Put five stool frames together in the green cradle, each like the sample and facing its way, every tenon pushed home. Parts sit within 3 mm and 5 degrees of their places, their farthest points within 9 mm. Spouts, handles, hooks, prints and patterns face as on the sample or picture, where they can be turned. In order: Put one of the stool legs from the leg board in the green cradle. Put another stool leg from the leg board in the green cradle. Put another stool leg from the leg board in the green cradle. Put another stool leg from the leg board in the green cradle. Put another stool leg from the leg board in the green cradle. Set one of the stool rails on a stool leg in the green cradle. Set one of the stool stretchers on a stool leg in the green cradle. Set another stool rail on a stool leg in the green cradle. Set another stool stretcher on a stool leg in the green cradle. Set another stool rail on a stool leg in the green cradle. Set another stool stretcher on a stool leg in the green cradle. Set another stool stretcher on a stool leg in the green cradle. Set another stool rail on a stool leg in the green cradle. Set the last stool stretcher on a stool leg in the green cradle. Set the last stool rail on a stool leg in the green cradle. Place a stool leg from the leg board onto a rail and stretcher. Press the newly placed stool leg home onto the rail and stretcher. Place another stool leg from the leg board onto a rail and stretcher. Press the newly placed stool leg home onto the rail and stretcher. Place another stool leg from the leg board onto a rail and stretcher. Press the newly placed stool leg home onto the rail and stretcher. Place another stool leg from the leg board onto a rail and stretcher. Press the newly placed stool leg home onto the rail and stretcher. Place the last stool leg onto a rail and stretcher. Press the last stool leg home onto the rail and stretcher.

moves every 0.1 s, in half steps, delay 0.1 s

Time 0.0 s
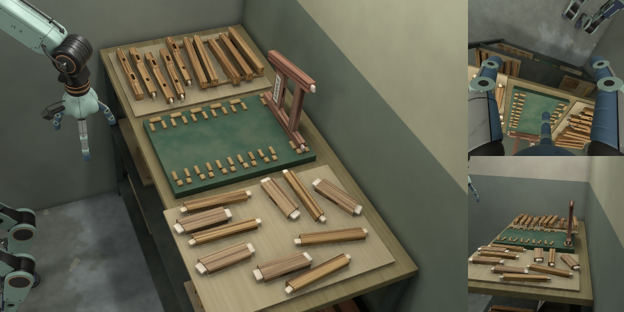C546 R420769522500600500479500598142t500418647i571541647m429541647e343670540

hold
R500494500
R501478502e500480500
R503460500e502460499
R506450501e502448499
R503454500500500500500e500448497
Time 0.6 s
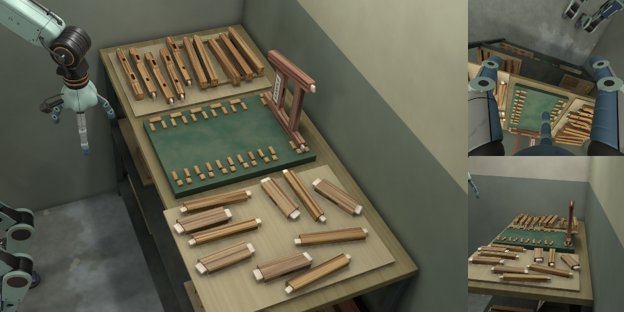C546 R421763522500600500479500598142t500418647i571541647m429541647e343666540

R500458500e503448497
R497474500e509452495
R497496500
hold
R493504498
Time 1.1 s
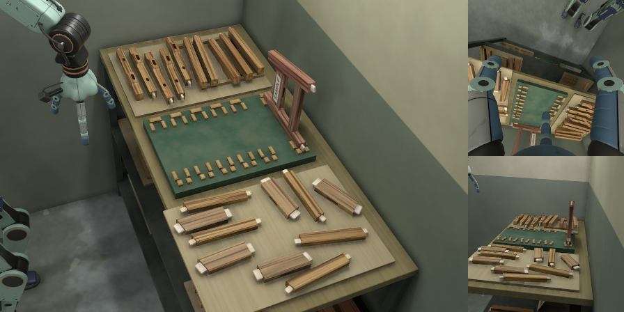C546 R421756522500600500479500598142t500418647i571541647m429541647e344653539

R493494498500500500500
R500496500
R505502506
R501510523501500502500
R494518546501504504500
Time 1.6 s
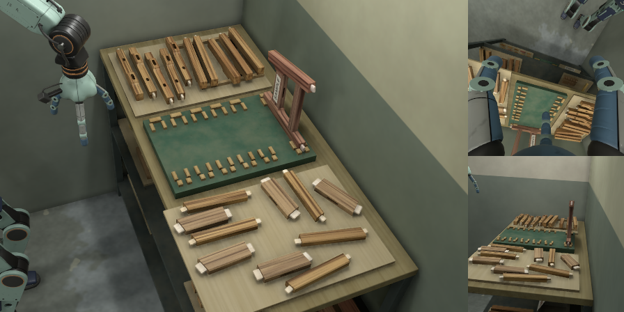C546 R420756523500600500479500598142t500418647i571541647m429541647e344654539

R487528575499520506500
R482538601498536504500t500507500i494497500m506497500
R476544616497548503500t500512500i490494500m510494500
R473546621497552503500t500511500i490494500m510494500
R473546624498554501500t500509499i491495499m509495499
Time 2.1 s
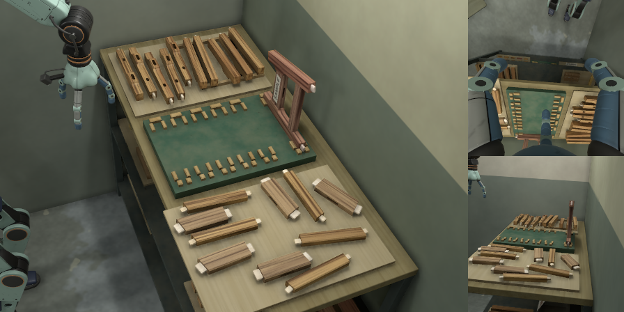C546 R415766547496600498507502600130t500427647i563536647m437536647e345655543

R473546624498554501500t500506500i491495500m509495500
R470546624497554500500t500505500i490495500m510495500
R471548622497554497500t500505500i490494500m510494500
R471548622499554496500t500507500i490494500m510494500
R470548624500556497500t500508500i490494500m510494500
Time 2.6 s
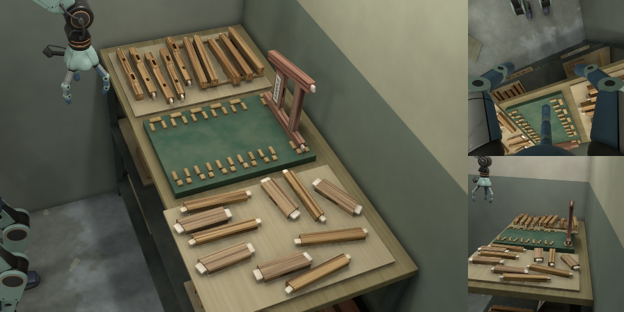C546 R407779580496600496554505584101t500437647i549528647m451528647e350657553

R471548622502556496500t500508500i490494500m510494500
R471550622503558495500t500508500i490494500m510494500
R472552619503560495500t500508500i490494500m510494500
R472552617505560496500t500509500i490494500m510494500
R476550603505550496500t500511500i495497500m505497500
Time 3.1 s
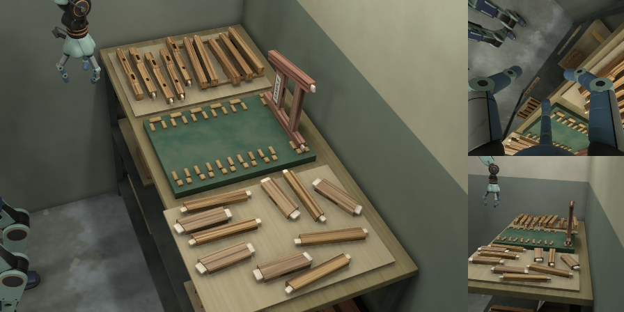C546 R399792613499600498590502544070t500450647i534520647m466520647e357664570

R481548583505536496500t500512500i496498500m504498500
R488540554504520499500t500512500
R495530528503508500500t500507498i488493496m512493496
R499516511t500504500i499500500m501500500
hold
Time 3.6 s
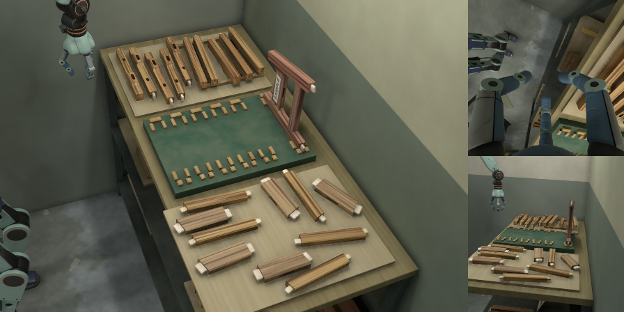C546 R395803629500600500598500522045t500466646i525514645m475514645e361673584

hold
hold
B501500501
Ri501500500m499500500 B508500504
B521500510
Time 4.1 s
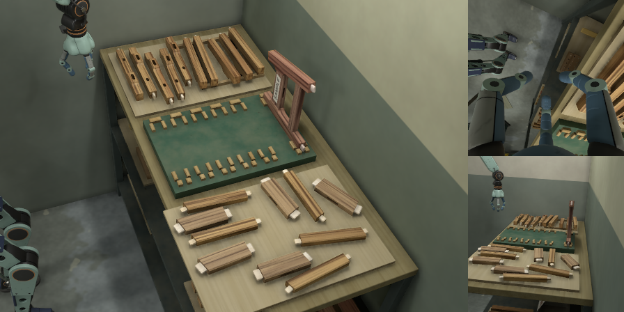C546 R395803629500600500598500522050t500467647i528517647m472517647e361673584

B535501517
B547501523
B556502528
B561502530
B561502530
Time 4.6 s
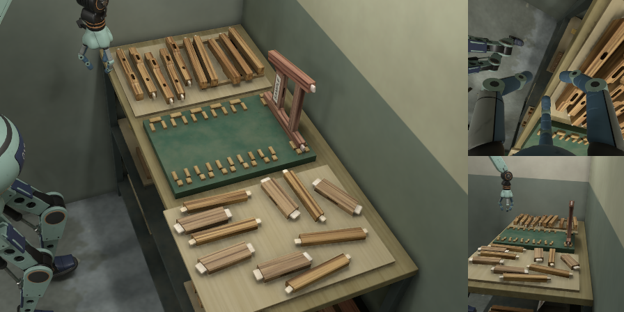C546 R410803640500600500595500530051t500467647i529517647m471517647e377673592

B559502530
B552502527
B543502522
B531501516
B517500509
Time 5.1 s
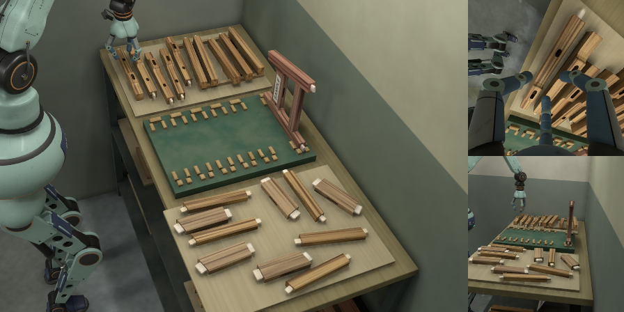C546 R427803656500600500592500539051t500467647i529517647m471517647e400673606

R495496497500500500500
hold
hold
R501500502
hold
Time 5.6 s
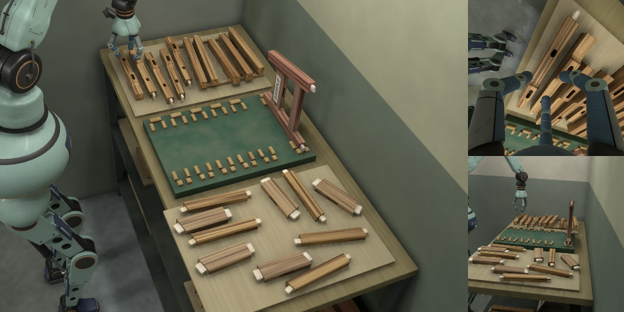C546 R428803657500600500592500540051t500467647i529517647m471517647e403673607

hold
hold
R497514500
R497530500
R497546500
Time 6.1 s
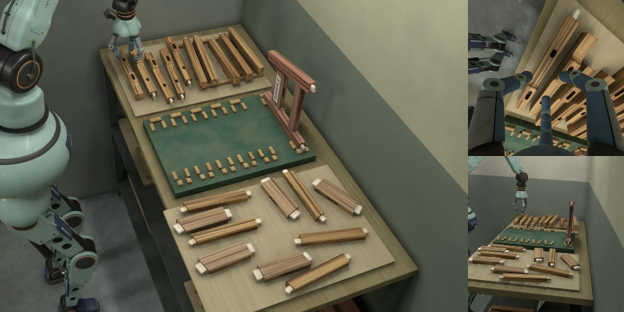C546 R428805658500600500592500540051t500467647i529517647m471517647e404674608

R497552500
R499546498
R499532498
R499518498
hold
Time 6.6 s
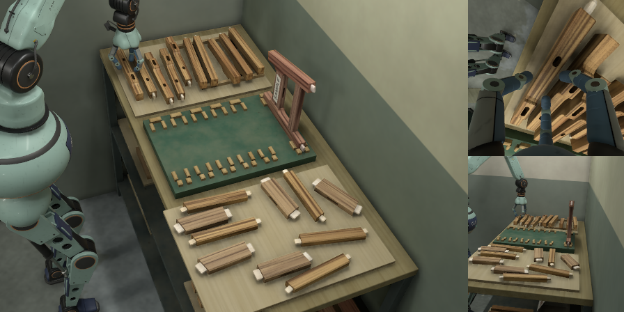C546 R427816657500600500592500540051t500467647i529516647m471517647e407680614

R492500496
R482500491
R488502495
R498504501
R503504503500502500500
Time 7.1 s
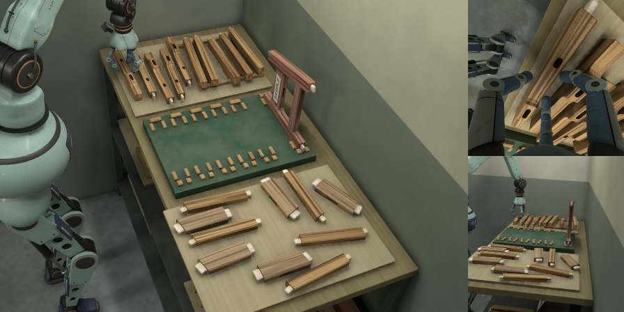C546 R425816656500600500592500540051t500467647i529517647m471517647e406680614

hold
hold
R505508488
R512516477
R512518474
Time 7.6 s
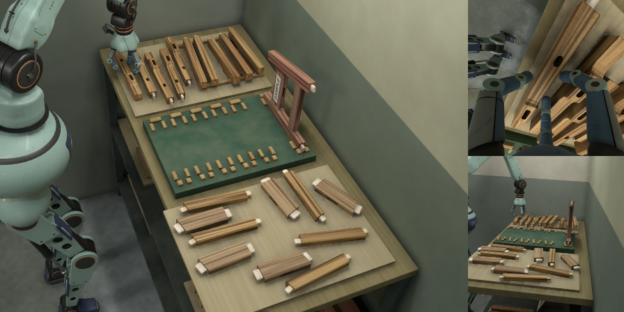C546 R426818655500600500592500539051t500467647i529517647m471517647e407680614

R509516480
R507508489
R502502496
hold
Rt500506500i495497500m506497500
Rt500512500i489494500m511494500
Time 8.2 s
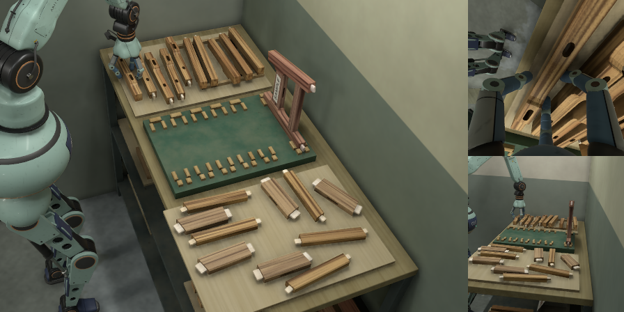C546 R428821651500600500592500539051t500467647i529517647m471517647e409681614

Rt500513500i489494500m511494500
Rt500504499i496498499m504497499
Rt500514493i485490491m516489491
Rt500525486i473482480m528481479
Rt500531481i469479475m532478474
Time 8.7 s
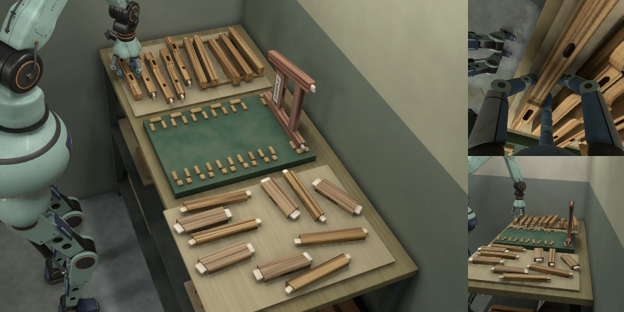C546 R428821651500600500592500539031t500475647i519513646m481513646e409681614

Rt500531481i480480483m520480483
Rt500535479i486479487m513479488
Rt500532482i487478487m512478488
Rt500532481i487477486m512477487
R500496500
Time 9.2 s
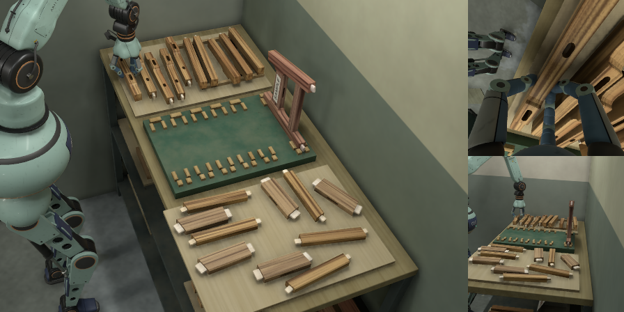C546 R428821651500600500592500539017t500476646i506511641m495511641e409681614

R500476500t500533481i488476486m510476487
R502456496500502500500
R512438483503516497500t500534480i490476487m509476488
R526432466505536496500i491475487m508476488
R538446440504560499500
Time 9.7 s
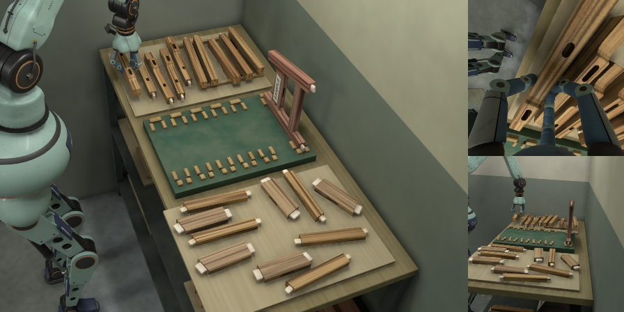C546 R429812650501600501594499535017t500475646i506511641m495511641e407675608

R547466422504580502500i492475488m506475489
R548480414504588502500t500534479i493474488m505475489
R545486411501590502500
R543490410501590502500t500535479i495474489m504475490
R541494409501592502500
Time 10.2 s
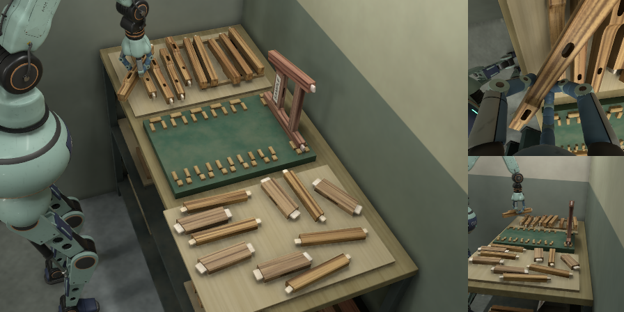C546 R441803630502600504594499465017t500474646i506510641m494510641e408667592

R540496410501592502500t500536478i497474489m503475490
R538498411501590502500
R538500411501590502500m502474490
R537502410500590500500
R534504409500590500500
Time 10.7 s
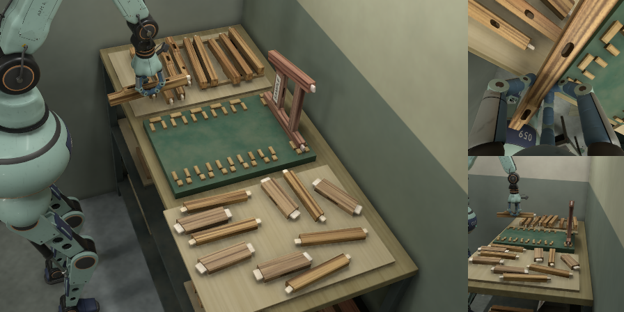C546 R452802606504600504534503406017t500474646i506509641m494509641e412664580

R535504411500590500500
R537506410502590499500
R535508411502590499500
R533510411502590499500
R533512411503586497500t500537477i497475490m502475491
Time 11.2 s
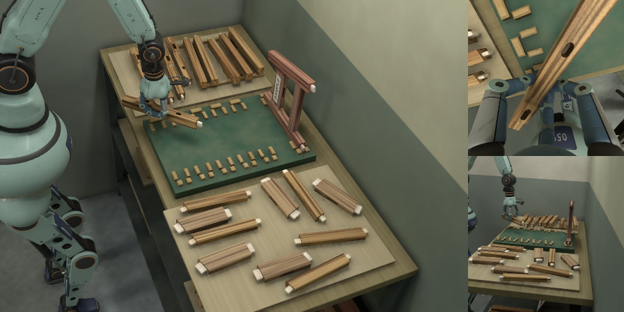C546 R462804581506600502452505413017t500474646i506509641m494509641e417665570

R532516414503578497500
R527520423502566499500
R519524448500542500500
R511522473498520501500
R505514488
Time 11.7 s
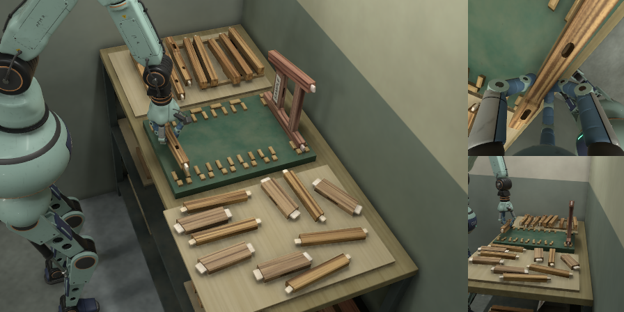C546 R470808561507600501409507460017t500474646i507509642m494509642e424669561

hold
R500500500499500498500
hold
hold
R497504503499498506500
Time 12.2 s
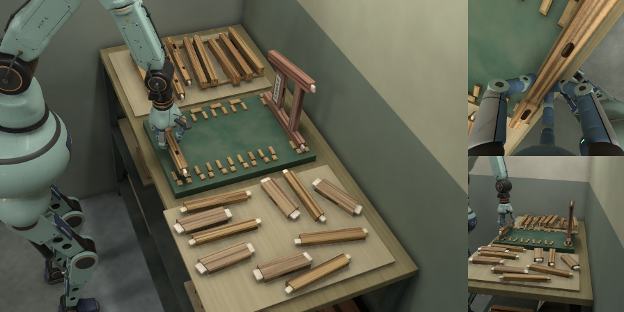C546 R470810559507600499408507463017t500474646i507509642m494509642e426670561

R494510502499498511500t500537476i498475490m501475491
R496516501496498508500
R497518500
R497514503
R497510505
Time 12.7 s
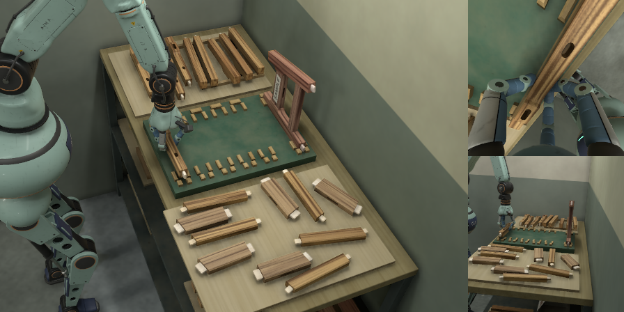C546 R469814559502600498408501461017t500474646i507509642m494509642e429672562

R498510504503500500500
R501510502506500501500
R502508499507500502500
R500506500
R500504500501500502500
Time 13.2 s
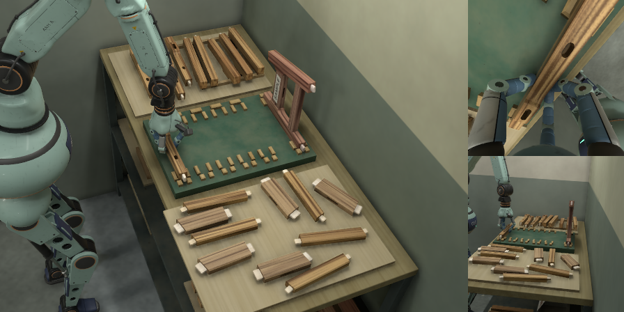C546 R469816560501600501408502461017t500474646i507509642m494509642e431674561

hold
hold
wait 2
Rt500521491i496489496m503489496
R499502498501500502500t500501500i499500500m501500500
Rt500498500i502501500m498501500
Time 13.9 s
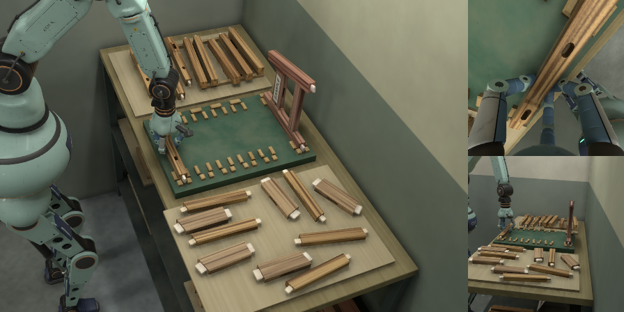C546 R469817560501600502408501461017t500474646i507510642m494510642e432675561

Rt500496500i504502500m496502500
Rt500491500i515506502m485506502
Rt500490500i520507504m479508504
Rt500495500i516505504m483505504
Rt500502500i510502502m490502502
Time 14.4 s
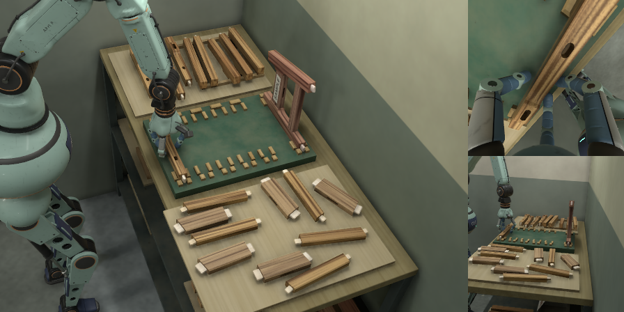C546 R469817560500600502408501461045t500463647i522516645m478516645e432675560

Ri504500501
hold
R500496500
R501478502i501500500
R501458504500496500500m499500500
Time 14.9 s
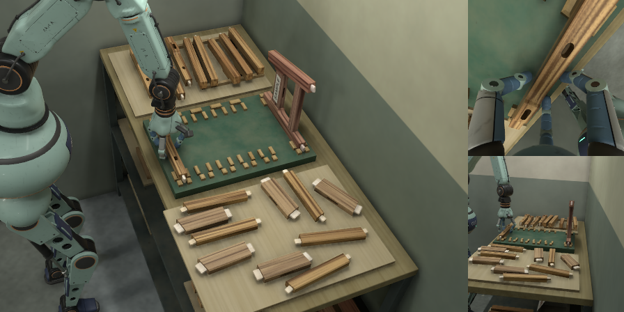C546 R469816560500600502408501461050t500466647i528517646m472517646e432675560

R495444522500482497500
R489442543501464494500
R484454562499440496500
R479470575499420498500
R478482583500410500500
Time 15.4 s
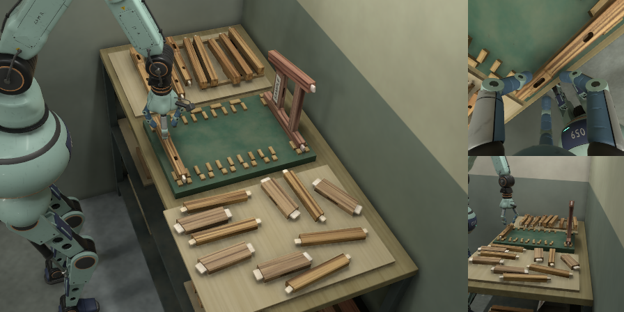C546 R466803570502600502427503432051t500466647i529517646m471517646e420666564

R476488584500410500500
R475490586500410500500
R474494584498410501500
R476496584500410503500
R478498583501410502500
